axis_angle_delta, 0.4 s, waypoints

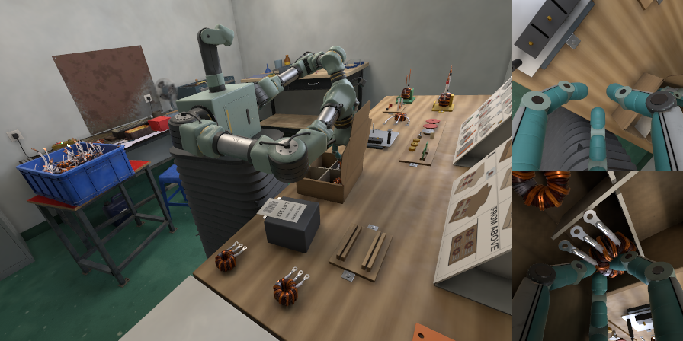R 491 76 61, 12 21 -97, -40 91 15, 13, tips 0 -11 144, 18 10 146, -9 7 145. L 434 290 152, 29 -21 -93, 85 -39 35, 25, tips 0 20 147, 18 -10 146, -18 -10 147. Base. Camera 650 -725 472, -52 73 -46, 85 50 -16

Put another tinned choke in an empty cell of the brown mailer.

right position: 0.1 -0.1 -1.7; rotation: 0.73 0.62 0.27 0.2; gripper: 0.1; thumb: 0.2 0.6 -0.3; index: -2.5 -1.2 -1.5; middle: 1.4 -0.1 -0.7
left position: 0.0 -0.1 0.0; gripper: 2.5; thumb: 0.0 0.0 0.0; index: 0.0 0.0 -0.1; middle: 0.0 0.0 0.0
base: 0.0 0.0 0.0
